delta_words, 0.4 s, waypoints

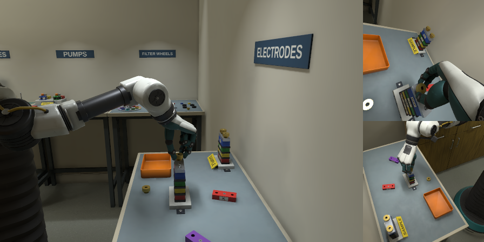R -10 293 714, 0 100 -1, 74 0 67, 18, tips 15 30 124, 24 63 125, 6 62 126, -10 41 57, -22 41 51. Base. Camera 432, 0 26 97, 100 0 0

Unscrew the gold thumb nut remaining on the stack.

R right 1 near 1 ccw 37 close 15t500513496i498491497m500493497r500502499l500500500 B500500500
